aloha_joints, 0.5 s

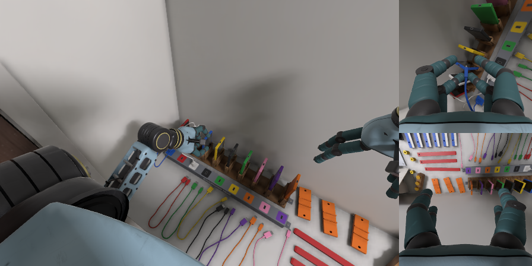R joints 94 36 -80 102 -84 101 157, 453 -111 427, 0 0 -100, 0 100 0, 112, tips 19 -66 131, 19 66 131, -19 66 131, -19 -66 131. L joints -21 11 12 128 32 -65 12, 452 267 227, 70 -22 -68, -71 -35 -61, 29, tips 19 23 132, 19 -22 131, -19 -8 130, -19 11 131. Torso joints 877. Base. Camera 115 43 772, 52 36 -78, 57 -82 0
[-0.361, 0.194, 0.212, 2.236, 0.551, -1.129, 0.215, 0.26, 0.019, 0.023, 0.132, 0.019, -0.022, 0.131, -0.019, -0.008, 0.130, -0.019, 0.011, 0.131, 1.642, 0.621, -1.403, 1.775, -1.472, 1.764, 2.739, 1.00, 0.019, -0.066, 0.131, 0.019, 0.066, 0.131, -0.019, 0.066, 0.131, -0.019, -0.066, 0.131, 0.877, 0.000, 0.000, 0.000]

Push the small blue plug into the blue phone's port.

[0.033, 0.512, 0.099, 2.102, 0.836, -1.471, -0.060, 0.26, 0.019, 0.023, 0.131, 0.019, -0.022, 0.131, -0.019, 0.003, 0.126, -0.019, -0.001, 0.125, 1.642, 0.624, -1.403, 1.779, -1.471, 1.764, 2.740, 1.00, 0.019, -0.066, 0.131, 0.019, 0.066, 0.131, -0.019, 0.066, 0.131, -0.019, -0.066, 0.131, 0.877, 0.000, 0.000, 0.000]
